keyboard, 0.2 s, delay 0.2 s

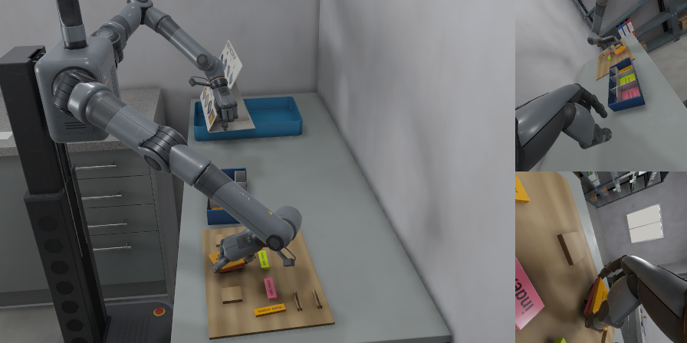R -95 871 1103, -27 82 51, -94 -9 -34, 47, tips 16 3 124, 27 89 125, 6 44 70, -13 40 62. L -138 737 1737, 4 100 -7, -46 8 88, 10, tips 17 -28 124, 25 -65 125, 6 -44 75, -13 -40 67. Base. Camera 909, -1 47 88, 100 3 0

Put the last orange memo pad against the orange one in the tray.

R> r7 x15 middle 0 0 -2 ring 0 1 -2
